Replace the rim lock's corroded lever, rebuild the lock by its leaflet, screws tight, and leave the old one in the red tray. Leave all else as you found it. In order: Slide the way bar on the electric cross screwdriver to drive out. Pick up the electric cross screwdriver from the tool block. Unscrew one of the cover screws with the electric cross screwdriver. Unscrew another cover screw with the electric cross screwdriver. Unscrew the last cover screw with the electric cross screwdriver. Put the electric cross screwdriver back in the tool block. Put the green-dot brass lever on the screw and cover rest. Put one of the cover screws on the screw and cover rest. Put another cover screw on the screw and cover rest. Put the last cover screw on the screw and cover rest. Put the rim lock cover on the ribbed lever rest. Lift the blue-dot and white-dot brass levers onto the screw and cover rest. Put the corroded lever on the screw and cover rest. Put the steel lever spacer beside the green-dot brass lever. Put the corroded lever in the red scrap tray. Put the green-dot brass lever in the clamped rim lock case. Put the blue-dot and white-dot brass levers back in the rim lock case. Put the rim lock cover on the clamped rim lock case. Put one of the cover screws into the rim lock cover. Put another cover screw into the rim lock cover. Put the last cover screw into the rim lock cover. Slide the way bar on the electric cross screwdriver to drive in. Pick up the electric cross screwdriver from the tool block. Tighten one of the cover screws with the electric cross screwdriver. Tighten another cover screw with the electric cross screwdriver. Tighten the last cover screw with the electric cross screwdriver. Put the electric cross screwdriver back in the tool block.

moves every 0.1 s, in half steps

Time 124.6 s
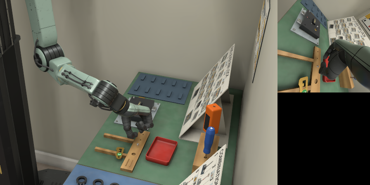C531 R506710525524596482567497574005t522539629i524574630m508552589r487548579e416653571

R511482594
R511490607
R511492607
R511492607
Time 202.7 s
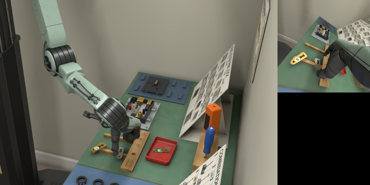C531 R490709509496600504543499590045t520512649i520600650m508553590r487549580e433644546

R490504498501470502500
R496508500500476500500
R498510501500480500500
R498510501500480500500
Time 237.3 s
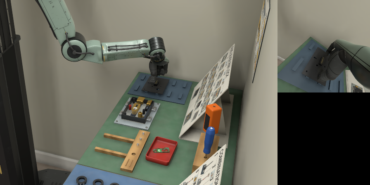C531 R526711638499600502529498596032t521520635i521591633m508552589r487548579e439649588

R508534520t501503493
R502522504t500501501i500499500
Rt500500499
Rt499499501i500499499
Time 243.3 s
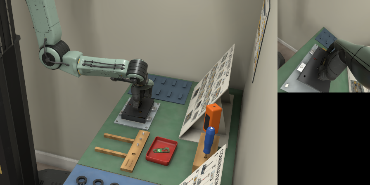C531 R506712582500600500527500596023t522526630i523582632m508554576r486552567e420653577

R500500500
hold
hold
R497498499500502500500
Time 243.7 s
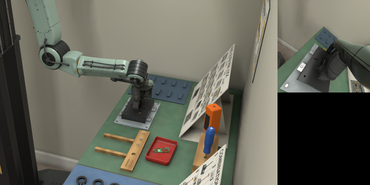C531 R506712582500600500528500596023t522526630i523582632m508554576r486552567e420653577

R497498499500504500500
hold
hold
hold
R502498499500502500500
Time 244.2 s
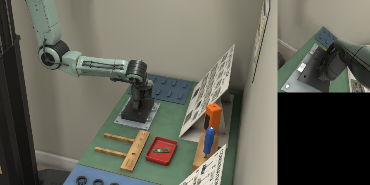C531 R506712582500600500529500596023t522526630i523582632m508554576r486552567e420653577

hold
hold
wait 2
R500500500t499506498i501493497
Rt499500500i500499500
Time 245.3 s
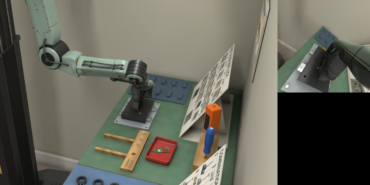C531 R506712582500600500530500595027t522524630i523585631m508554577r486551569e420653577

Rt500499499m500500507r500499506
Rt500501499m500500507r501499506
Rm500499506r501498505
Rm500499504r500498504
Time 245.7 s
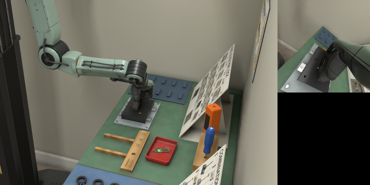C531 R506712582500600500530500595029t522523629i522589631m508553587r487549577e420653577

hold
Rm500500501
Rr500500501
hold
R500494500
R500482500
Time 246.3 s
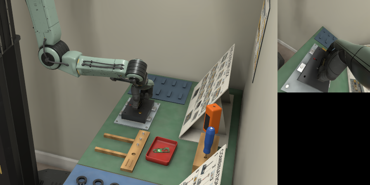C531 R506711582500600500530500595028t522523629i522589631m508552589r486548580e420653577

R500472487499504498500
R502470465496510493500
R506480438496518488500t500502500i500497500
R507496415494526485500t501506500i501494500
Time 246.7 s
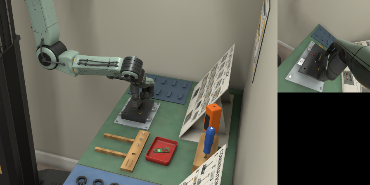C531 R507706575505600498537500593028t522524629i522589631m508552589r486548580e418653577

R510506402491530482500t500509500i501491500
R511510397488530481500t500510500i501490500
R511510397488530481500t500508500i501495500
R510510400490530481500t500506500i501495500
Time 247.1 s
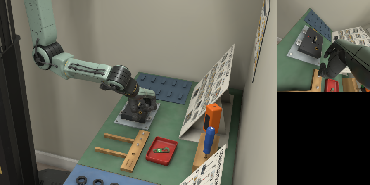C531 R510708549519598488559498580010t522536629i523578631m508552589r486548580e414654577

R508516417492524484500t500494499i500498499
R504528448493516490500t501498498i501493497m500500498r500500498
R502528474493508495500t500498500i500498500m499500500r501500500
R501516493t500503501
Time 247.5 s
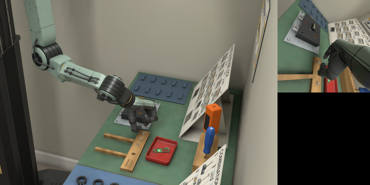C531 R511713539524596482567497574009t523534628i524573630m508552588r487548579e413654576

Rt500504501r500500501
R500500500500500500500t500501500i500499500m500500501
Rt500504498i501495498m500500498r500500498
Rt500501500i500501500m500500501r500501500
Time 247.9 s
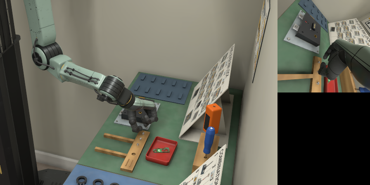C531 R511713539524595482567497574005t523538628i524571630m508552588r487548579e413654576

Rt500502500m500500501r500500501
R501508502r500500501
R501524502
R500530500
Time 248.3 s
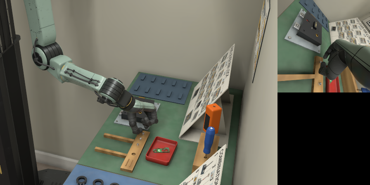C531 R511716539524596482567497574005t523539628i524574630m508552590r487548580e413654576

R500526500
R498516501
hold
hold
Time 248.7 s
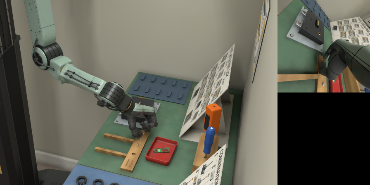C531 R511719539524595482567497574005t523539628i524574630m508552590r487548580e414654576

R500500500t500502500i500499500
Rt499505500i500495500
hold
Rt500503500i501495500
Rt500502500i500495500
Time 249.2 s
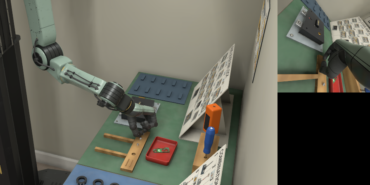C531 R511719539524595482567497574000t522543628i524570631m508552590r487548580e414654576

Rt500503500i500495500
Rt500503500i500495500
Rt500500499i500499499
Rt501502498i501497498m500500499r500500499
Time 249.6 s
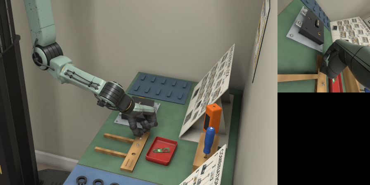C531 R511719539524595482567497574000t522544629i525566632m508552589r487548580e414654576

Rt501503497i501496497m500500496r500500496
Rt501504498
Rt501505498i501495498m500500496r500500496
Rt501506498m500500496r500500497
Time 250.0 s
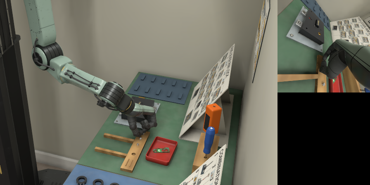C531 R511719539524595482567497574000t522544628i525566631m508552585r487549576e414654576

Ri501495497m500500496r500500497
Rm500500496r500500497
R500500500i501494497m500500496r500501497
R501492502m500500496r500501497
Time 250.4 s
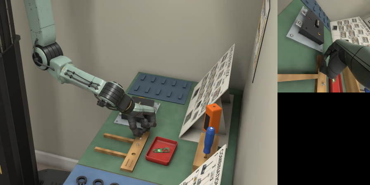C531 R511719539524595482567497574000t522544629i525566631m508552580r487549571e414654576

R501482502
R499468507m500501498r500501498
R497460520
R491458548500492500500m500502499r499501498
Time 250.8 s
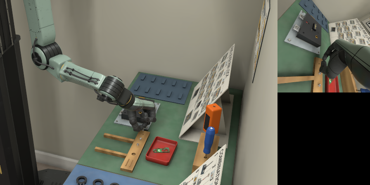C531 R511713541524595482567497574000t522544629i525566631m508553577r487550569e412654577

R486462577500484500500
R482476595500476500500
R482490602500472500500
R483498606502470499500
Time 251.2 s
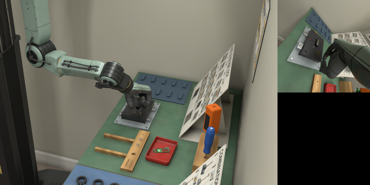C531 R508707558526595485557498582000t522544629i525566631m508554576r486551567e405654582

R482500607503470501500
R481500605503470501500
R481498605502468499500
R482500602502470499500
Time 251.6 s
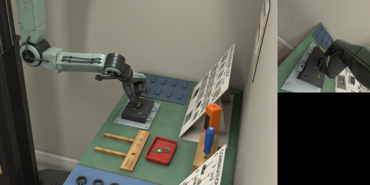C531 R503707584529595491534498594000t522544629i525566631m508554576r486551567e399654584

R485504592503474501500
R491516557504484500500
R498526522
R499520503502498499500
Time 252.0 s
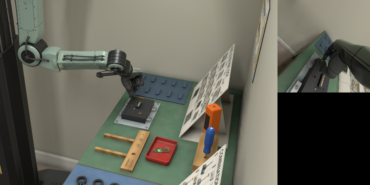C531 R501710597529595496522498597000t522544629i525566631m508554576r486551567e398654583

hold
hold
hold
R501504502
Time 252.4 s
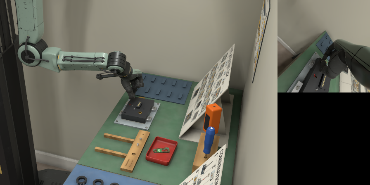C531 R501711597530595496522497598000t522544629i525566631m508554576r486551567e398654583

R501508502
R501508502
R500504500
R500502500
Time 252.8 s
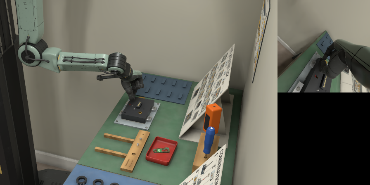C531 R501712597530595496522497598000t522544629i525566631m508554576r486551567e398654583

hold
hold
R500502500
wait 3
R502500499
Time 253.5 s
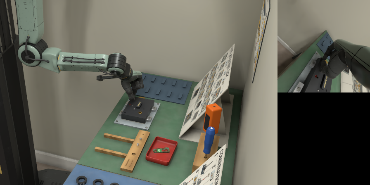C531 R501713597530595496522497598000t522544629i525566631m508554576r486551567e398654583

R502502499
R500502500
hold
Rt501507497r500501500
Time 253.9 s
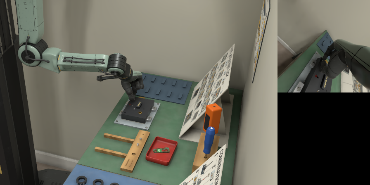C531 R501713597530595496522497598000t522544629i525566631m508554576r486551567e398654583

hold
hold
hold
R500502500t501505498i500496498
Rt500502499i500499499
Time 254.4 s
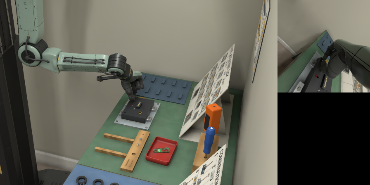C531 R501713597530595496522497598000t522544629i525566631m508554576r486552567e398654583

Rt500499500i500501500
hold
Ri500501500
Rt500498500i500502500
Rt500496500i500504500
Rt500495500i499507500m500499504r500499503
Rt500497500m500498508r501497507
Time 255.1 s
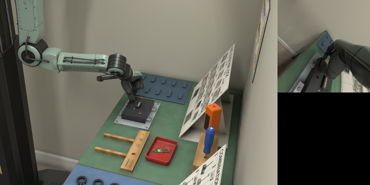C531 R501713597530595496522497598003t522540629i525571631m508554577r486551568e398654583

Ri499503500m500498509r501497508
Rm500500507r500498507
Rm500500505r500500505
hold
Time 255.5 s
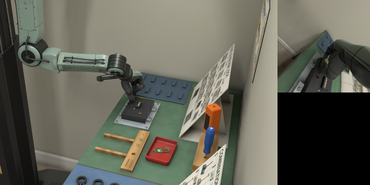C531 R501713597530595496522497598006t522538629i524574631m508552587r486548577e398654583

Rm500500502r500500502
hold
R500498500
R500488500
R500478496
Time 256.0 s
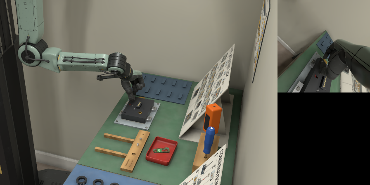C531 R501711597530595496522497598005t522539629i524574631m508552589r486548580e398654583

R502472474500504500500
R505474450501512502500
R510484425501518502500
R511498406500522500500
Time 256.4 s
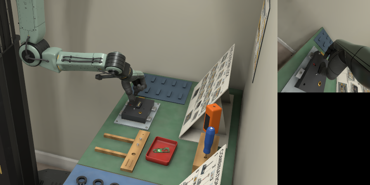C531 R503707584529595494531496595005t522539629i524574631m508552589r486548580e399654584

R511504397500522500500
R510504395498524501500
R513504396498524501500
R513506396498524501500
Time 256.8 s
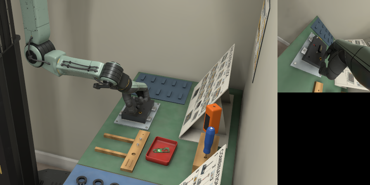C531 R505708564528596490546496589005t522539629i524574631m508552589r486548580e405654583

R511506397498524501500
R510504395498524501500
R513504396498524501500
R512506403498522501500
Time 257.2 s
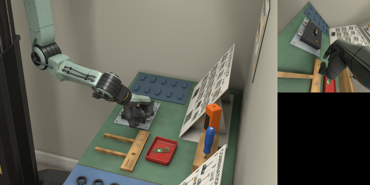C531 R507709538525596486562495578005t522539629i524574631m508552589r486548580e412654577

R507518431496516502500
R504528464496508502500
R502520487498504501500
R501506497
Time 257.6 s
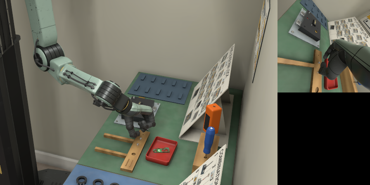C531 R508713530524596483567496574005t522539629i524574631m508552589r486548580e416653573

hold
hold
R500516500
R500532500498500501500
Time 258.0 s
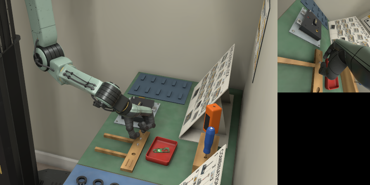C531 R508715530523596483567497574005t522539629i524574631m508552589r486548580e416653573

R500530500
R501520502
R500510500
hold
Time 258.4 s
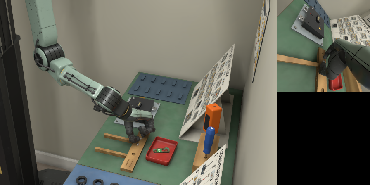C531 R508719530523596482567497574005t522539629i524574631m508552589r486548580e416653573

hold
Rt500502500i500498500
Rt500505500i500495500
Ri500495500
Rt500504500i501494500
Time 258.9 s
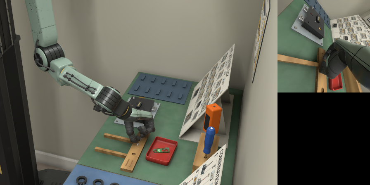C531 R508719530523596482567497574000t522543629i524569631m508552589r486548580e416653573

Rt500503500i501494500
Rt500503500i501494500
Rt500499499i500499499
Rt500502498i500497498m500500499r500500499
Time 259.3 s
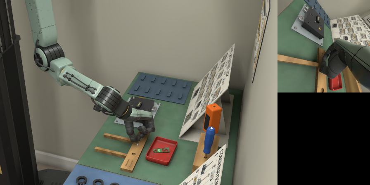C531 R508719530523596482567497574000t522543629i525566631m508552589r486548580e416653573

Rt501505497i501495496m500500496r500500497
Rt501506497r500500496
Rm500500496r500500496
Rt501507497i501494497m500500496r500500497
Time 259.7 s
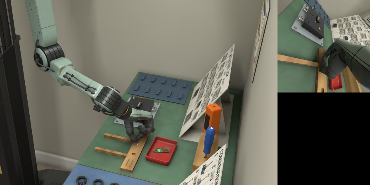C531 R508719530523596482567497574000t522544629i525566631m508553584r486548575e416653573

Rm500500496r500500497
Rm500500496r500501497
hold
Rm500500496r500501497
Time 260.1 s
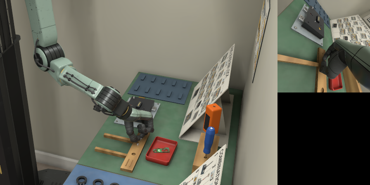C531 R508719530523596482567497574000t522544629i525566631m508553580r486549572e416653573

R501492502
R500484504m500501497r500501497
R500476513
R502470526
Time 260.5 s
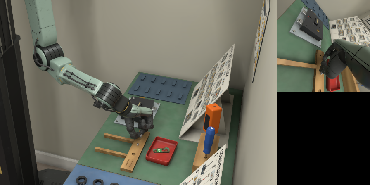C531 R508715533523596482567497574000t522544629i525566631m508554576r486550568e415653574

R505460552502500499500i501493496r500501499
R505456574
R505470592
R507486600
